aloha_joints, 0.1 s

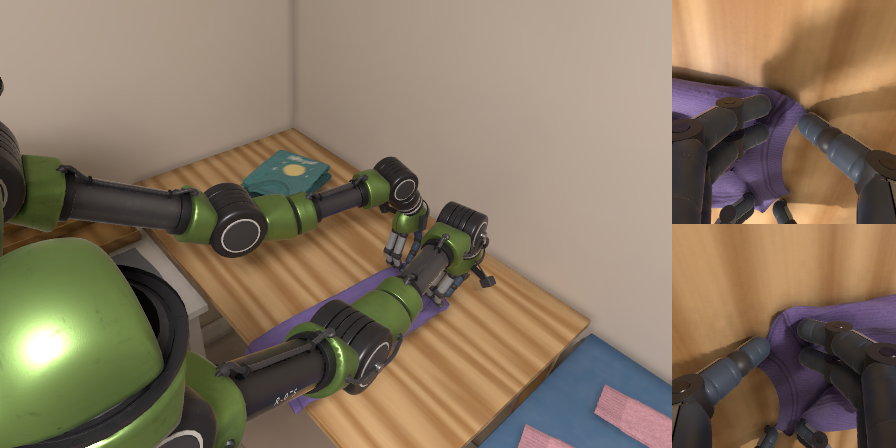R joints -11 51 46 -2 -63 -164, 773 -65 20, -12 13 -99, -99 2 12, 20, tips 0 -19 146, 12 18 146, -12 18 146. L joints -12 54 40 -2 -60 -165, 784 61 20, -12 -12 -99, 99 1 -12, 20, tips 0 19 145, 12 -18 146, -12 -18 147. Torso joints 513. Base. Camera 71 -471 819, 53 57 -63, 76 -65 5
[-0.202, 0.944, 0.696, -0.032, -1.050, -2.872, 0.16, 0.000, 0.019, 0.145, 0.012, -0.018, 0.146, -0.012, -0.018, 0.147, -0.197, 0.885, 0.811, -0.030, -1.106, -2.868, 0.16, 0.000, -0.019, 0.146, 0.012, 0.018, 0.146, -0.012, 0.018, 0.146, 0.513, 0.000, 0.000, 0.000]

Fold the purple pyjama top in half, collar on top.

[-0.201, 0.942, 0.692, -0.031, -1.044, -2.872, 0.16, 0.000, 0.019, 0.145, 0.012, -0.018, 0.146, -0.012, -0.018, 0.147, -0.197, 0.886, 0.801, -0.030, -1.098, -2.867, 0.16, 0.000, -0.019, 0.146, 0.012, 0.018, 0.146, -0.012, 0.018, 0.146, 0.512, 0.000, 0.000, 0.000]
